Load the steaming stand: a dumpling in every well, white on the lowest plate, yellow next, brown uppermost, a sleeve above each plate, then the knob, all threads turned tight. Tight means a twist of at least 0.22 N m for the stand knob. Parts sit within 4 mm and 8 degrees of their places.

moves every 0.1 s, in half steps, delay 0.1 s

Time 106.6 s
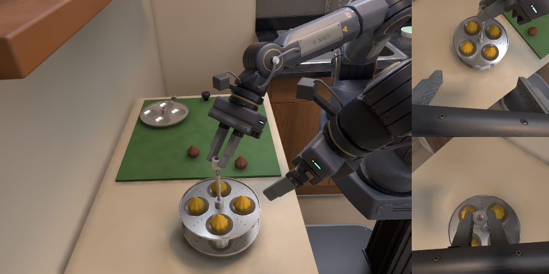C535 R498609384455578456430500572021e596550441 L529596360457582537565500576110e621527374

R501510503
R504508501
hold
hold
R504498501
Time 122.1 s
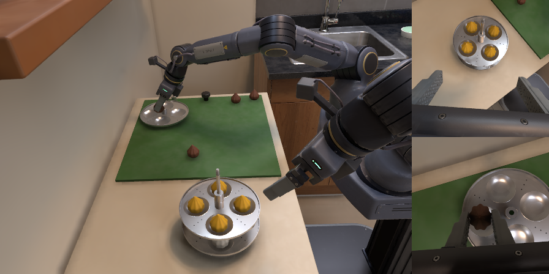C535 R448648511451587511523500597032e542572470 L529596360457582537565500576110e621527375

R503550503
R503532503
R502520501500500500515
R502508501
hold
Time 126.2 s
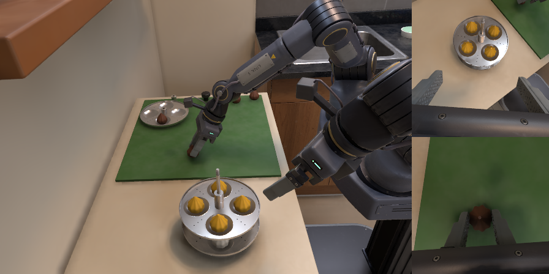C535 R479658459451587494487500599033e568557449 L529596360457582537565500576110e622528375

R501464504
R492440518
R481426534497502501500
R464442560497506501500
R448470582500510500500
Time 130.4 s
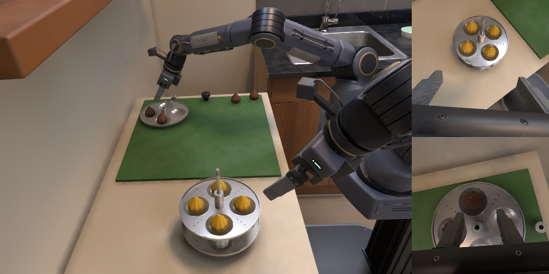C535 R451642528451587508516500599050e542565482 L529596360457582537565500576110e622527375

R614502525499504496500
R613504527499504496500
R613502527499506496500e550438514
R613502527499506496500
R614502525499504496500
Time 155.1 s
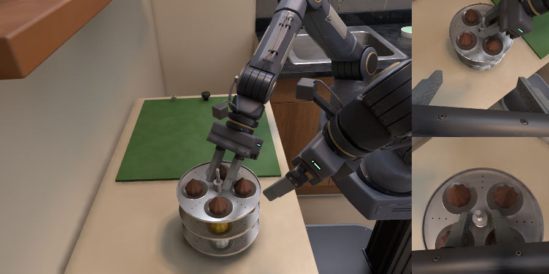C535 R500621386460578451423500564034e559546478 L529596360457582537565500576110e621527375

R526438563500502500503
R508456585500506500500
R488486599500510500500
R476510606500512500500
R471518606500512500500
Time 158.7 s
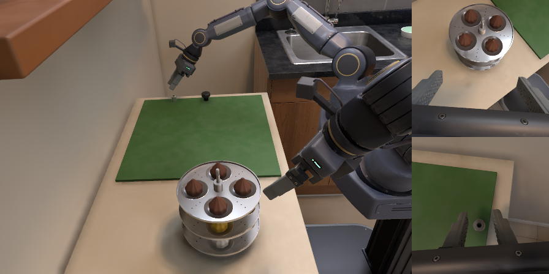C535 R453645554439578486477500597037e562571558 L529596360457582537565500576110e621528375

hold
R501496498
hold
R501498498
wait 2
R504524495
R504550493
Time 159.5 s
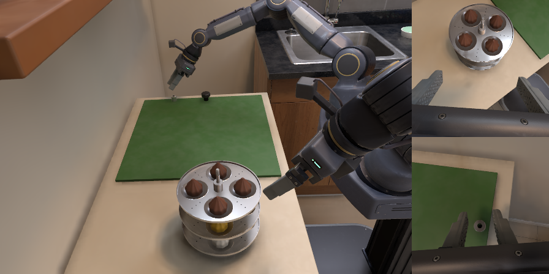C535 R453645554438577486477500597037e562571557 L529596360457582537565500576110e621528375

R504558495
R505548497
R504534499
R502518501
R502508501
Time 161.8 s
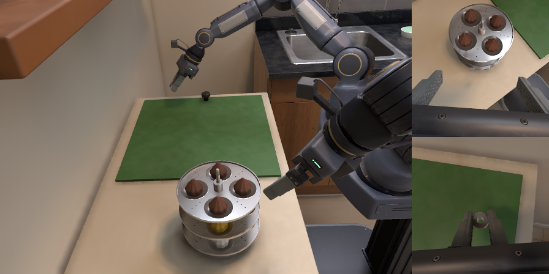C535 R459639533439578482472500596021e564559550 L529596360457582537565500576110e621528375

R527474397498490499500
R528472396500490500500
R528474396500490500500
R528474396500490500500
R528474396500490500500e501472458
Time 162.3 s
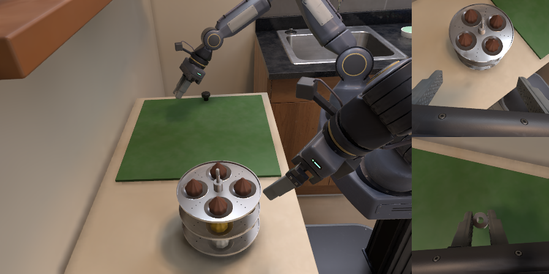C535 R465633508441578477464500593021e566550541 L529596360457582537565500576110e621528375

R529472394500490500500
R529474394500490500500
R529474394500490500500
R529472394500490500500
R528472396500490500500
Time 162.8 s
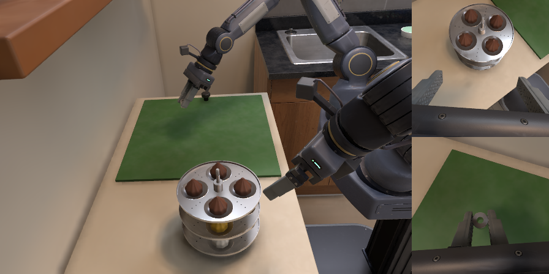C535 R474625476444578472455500589021e567541525 L529596360457582537565500576110e621528375

R528474396500490500500
R527476397500490500500
R527474397498490499500
R530474396498490499500
R530472396500490500500
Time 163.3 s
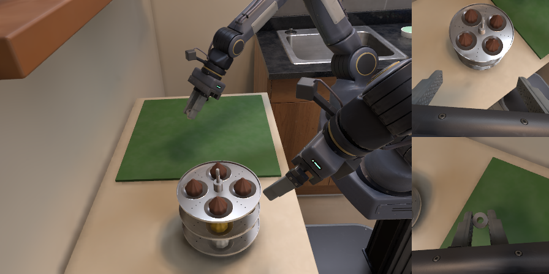C535 R481619448447578466447501585021e566538511 L529596360457582537565500576110e621528375

R528474396500490500500
R528474396499490502500
R529474398499490502500e490504453
R529472400500490500500
R528472396500490500500
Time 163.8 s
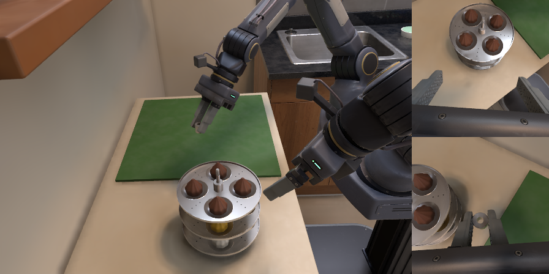C535 R488613422450578462440500580021e566537500 L529596360457582537565500576110e621527375

R529474394500490500500
R530476396497490501500
R530480396497490501500
R529488400500490500500
R523498423500492500500
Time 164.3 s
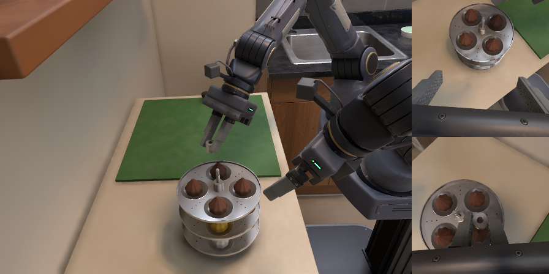C535 R495607393454578458433500574021e564541484 L529596360457582537565500576110e621527375

R516504451499494502500
R509502478
hold
R502498501
hold
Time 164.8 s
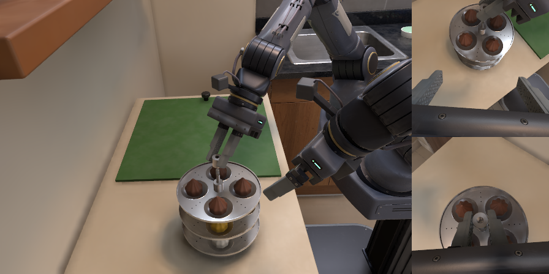C535 R498608384455578456430500572021e563544476 L529596360457582537565500576110e621527375

hold
R503502503
R503506505
R503512505
R503516503
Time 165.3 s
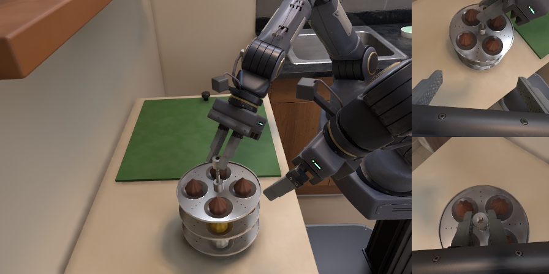C535 R498609384455578456430500572021e563544475 L529596360457582537565500576110e621527375

R503516503
R501512503
hold
hold
hold
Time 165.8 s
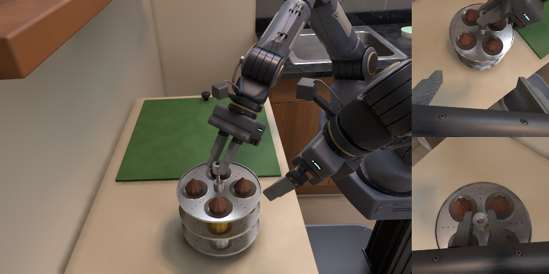C535 R498612384455578456430500572021e562545475 L529596360457582537565500576110e621527375

R504498501
R504498501501500498500
R502502501504500495500
R500506500506500494500
R500508500
R502508501
R501508503500500500500
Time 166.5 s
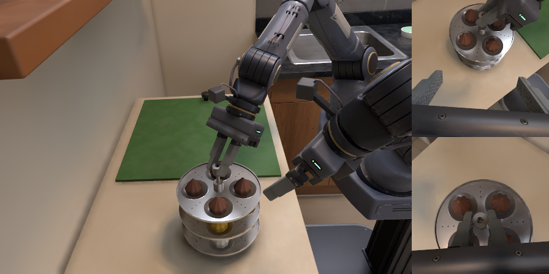C535 R498614384458581459430500572021e561546473 L529596360457582537565500576110e621527375

R501508503
hold
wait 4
R501498503
R501500504
hold
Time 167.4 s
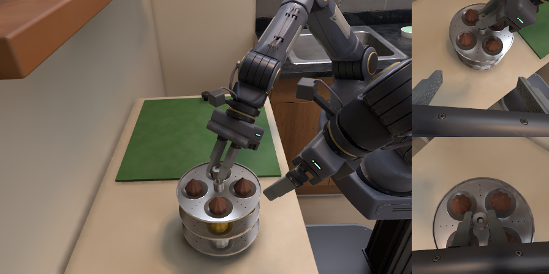C535 R498616384458581459430500572021e560547473 L529596360457582537565500576110e621527375

hold
hold
R501500503497500501500
R503504503496500505500
R503512503496500505500
R501516503496500505500
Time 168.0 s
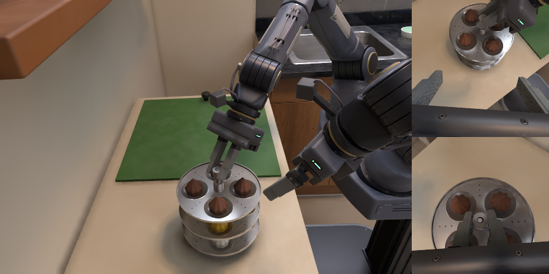C535 R498617384456579457430500572021e561546474 L529596360457582537565500576110e621527375

R501514503
R501510503499500502512
hold
hold
hold
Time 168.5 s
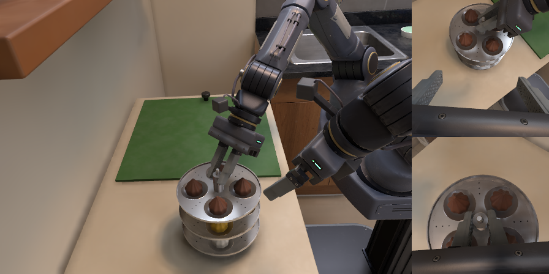C535 R498620384455578456430500572021e561546473 L529596360457582537565500576110e621527375

hold
hold
R504498501
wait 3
R511482510
R522466524
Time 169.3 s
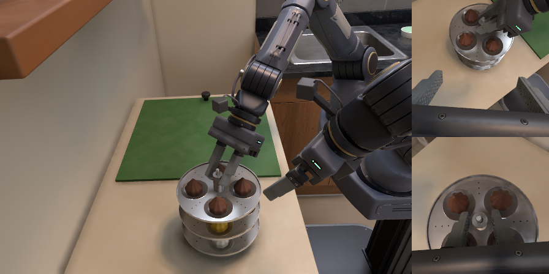C535 R498620384455578456430500572033e561546473 L529596360457582537565500576110e621527375

R531450546500502500500
R532448569500502500516
R521470591500506500500
R506496605500510500500
R495514610501512498500
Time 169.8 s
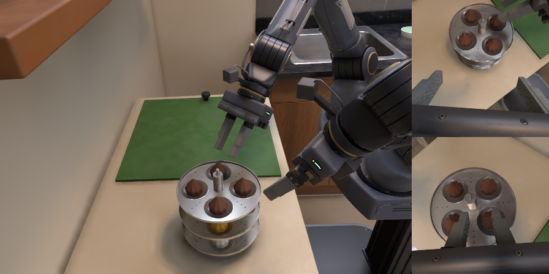C535 R504610398453577457432500573033e569537486 L529596360457582537565500576110e621527375

R491522611501512498500
R490524608500512500500
R492522607500512500500
R492522609500512500500
R491522611500512500500
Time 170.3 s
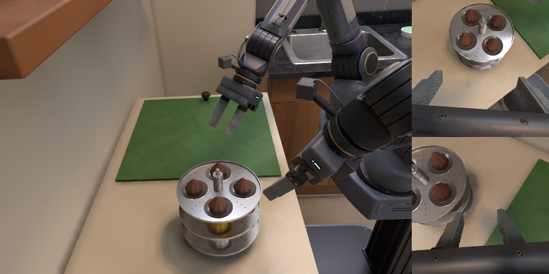C535 R501616430449578463441500581049e576531504 L529596360457582537565500576110e621527374

R491524611500512500500
R492522607500512500500
R492524609500512500500
R490522606500512500500
R490522606500512500500
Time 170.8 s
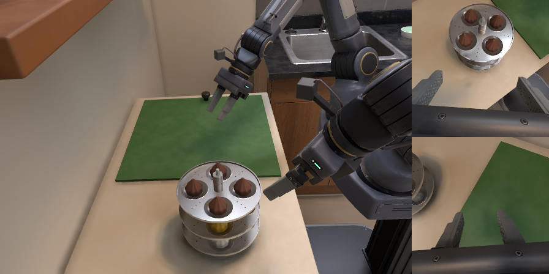C535 R498622457445577468450500586049e580531515 L529596360457582537565500576110e621527374

R492522607500510500500
R491524611503512499500
R492522607502512501500
R492522607500512500500
R492522607500512500500
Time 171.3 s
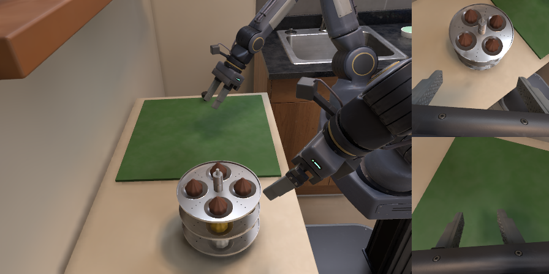C535 R495629488442578475460500592049e583534530 L529596360457582537565500576110e621527374

R490522606500512500500
R490522606500512500500
R494524609500512500500
R494524608500512500500
R492524609500512500500
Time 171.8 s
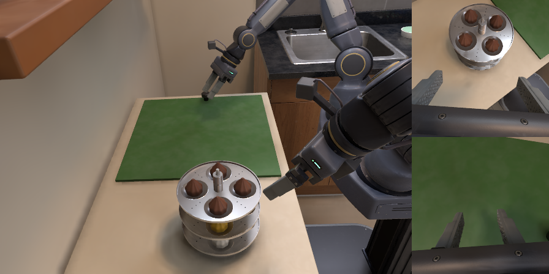C535 R491636517440578481471500596049e585541544 L529596360457582537565500576110e621527374

R490522606500512500500
R493522605500512500500
R494522603500512500500e511540550
R495516578502508501500
R498510552502506501500
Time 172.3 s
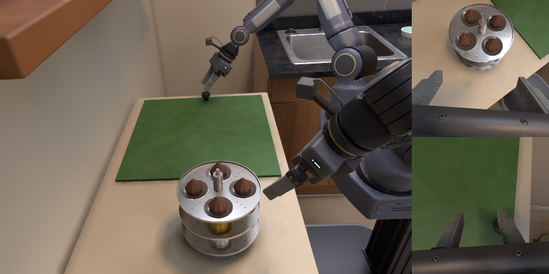C535 R489641543439578487480501598049e587549555 L529596360457582537565500576110e621528374

R500504525
hold
hold
hold
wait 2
R501498496
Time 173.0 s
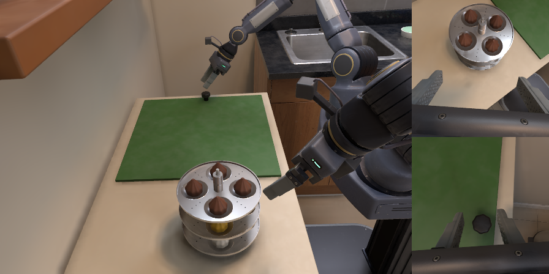C535 R488643550438578489483500599049e588551558 L529596360457582537565500576110e621528374

hold
hold
hold
R502526501
R499552502
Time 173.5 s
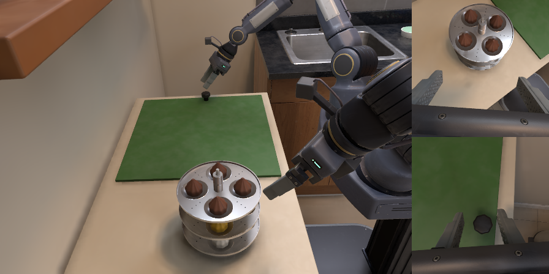C535 R488643550438578489483500599049e587552559 L529596360457582537565500576110e621528374

R499558502
R500546500
R503532499
R503520499
hold
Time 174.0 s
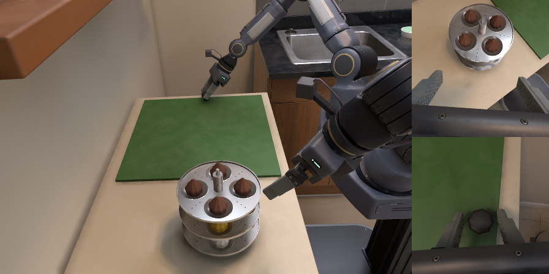C535 R488656550438578489483500598049e582557561 L529596360457582537565500576110e621528375

hold
hold
R503498499500500500460
R502498501500500500460
R502498501500500500460
hold
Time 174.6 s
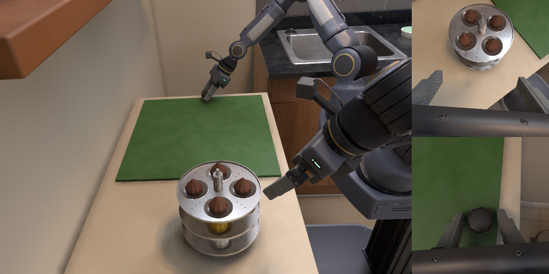C535 R488657550438578489483500599049e581558561 L529596360457582537565500576110e621528375

R503500499500500500460
R503500499500500500465
hold
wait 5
R501478498
R501454496
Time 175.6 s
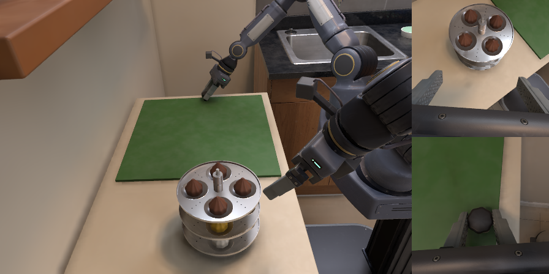C535 R488656550438578489483500598034e582557561 L529596360457582537565500576110e621528374

R502426480
R504416457499496502500
R503428427499492502500
R506450403500490500500
R506466392500488500500
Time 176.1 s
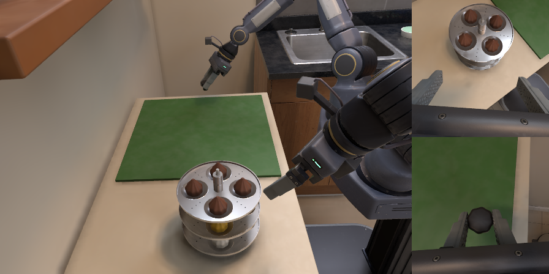C535 R488639538438578487479500598034e587547554 L529596360457582537565500576110e621528375

R506470391500488500500
R506472391500488500500
R507470389500488500500
R507470389500488500500
R507472389500488500500
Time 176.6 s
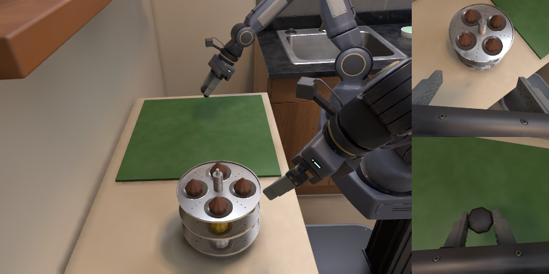C535 R490631508440578480469500595034e584538540 L529596360457582537565500576110e621528375

R506472391500488500500
R507472389498488499500
R509472389498488499500
R508470387499488502500e484490459
R508470387499488502500e482494458
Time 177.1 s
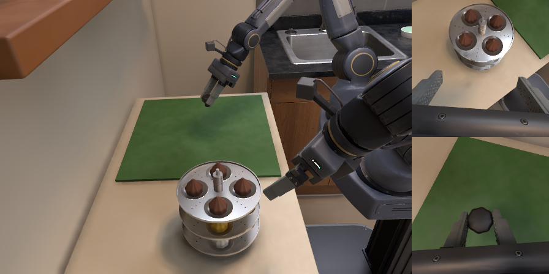C535 R492624478443578473458500591034e582534527 L529596360457582537565500576110e621528375

R508472391500488500500e480496458
R508472391500488500500e481498456
R508472393500488500500e479500455
R508472391500488500500e477504455
R508472391499488502500e475506454
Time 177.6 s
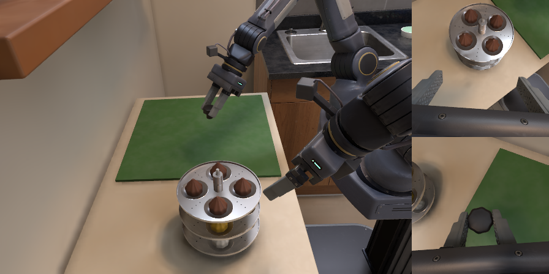C535 R494617448446578468449500586034e576532514 L529596360457582537565500576110e621527374

R508472391497490501500
R508472391498490499500
R509470389500488500500
R507472395499488502500
R508470391499488502500
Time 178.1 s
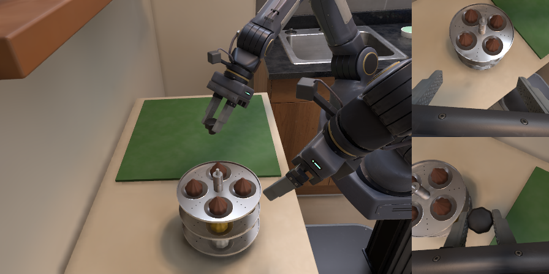C535 R496609415450578462439500579034e568536497 L529596360457582537565500576110e621528375

R508472391500488500500
R509480389500488500500
R508492398497488501500
R508500416497490501500
R505504445499494502500
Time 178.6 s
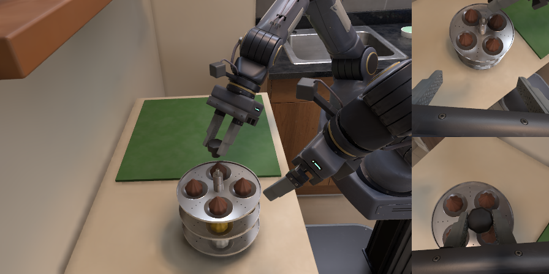C535 R498605389454578457432500573034e563541482 L529596360457582537565500576110e621528375

R504502476
hold
hold
R501498503
hold
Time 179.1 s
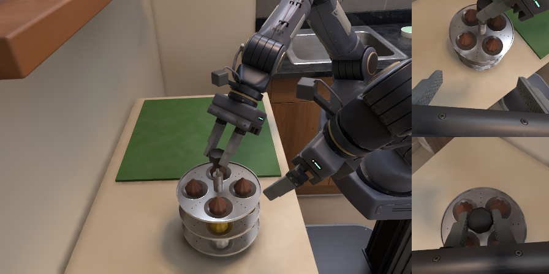C535 R498606384454578456431500572034e562544477 L529596360457582537565500576110e622528375

R502500501
R502504501
R501512503
R503518503
R503520503
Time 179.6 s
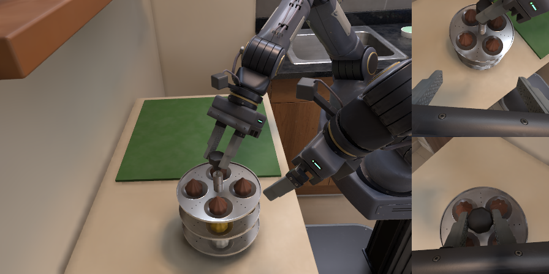C535 R498608384455578456431500572034e562545476 L529596360457582537565500576110e621528375

R501518503
R501508503
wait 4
R501500504
hold
hold
R501500504500500500514
hold
hold
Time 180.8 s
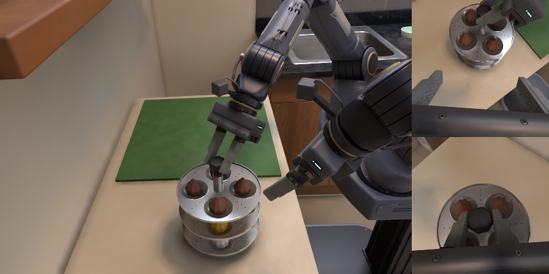C535 R498611384455578456430500572034e561545476 L529596360457582537565500576110e621528375

hold
hold
R504498501
hold
hold
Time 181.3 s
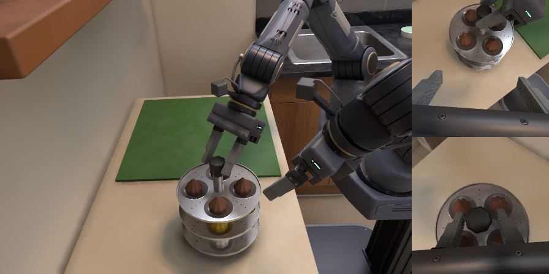C535 R498611384455578456431500572048e561545476 L529596360457582537565500576110e621528375

hold
R511484510 L501498503500502500460
R521468520 L501498503500500500460
R536450539 L498500508499496497460
R548446558501502498500 L489502513498492493460
R553460576502506494500 L477504524494486487461
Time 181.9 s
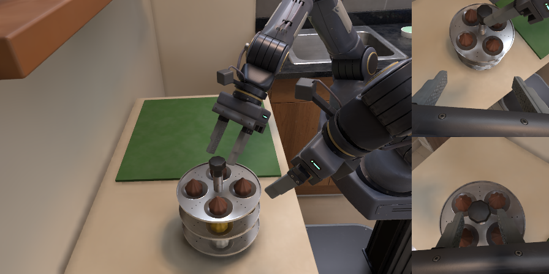C535 R503603390454577456431500572048e568538485 L528596360457583536564499577082e621528374

R554482587504510493500e541464566 L467508531491480482500
R554500593506512494500 L461510536490476478500
R551510595507514492500 L458510537490476478500
R550512597505514491500 L458508537490476478500
R552512597505514491500 L460508538490474478500
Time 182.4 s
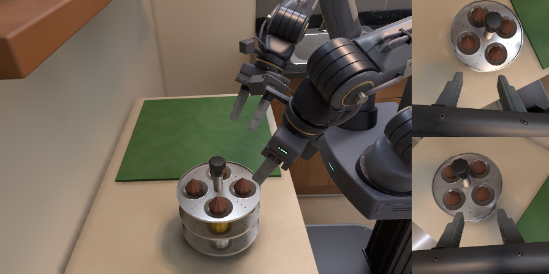C535 R515601411455581463437501578048e578530499 L519599368467591524549496587050e613528371

R552512599507512492500 L462510540490474478500
R552512599507512492500 L460510539490474478500
R551512595507512492500 L460508538490476478500
R549512590505514491500 L462508538489476475500
R538508569504510493500 L465508537490476478500
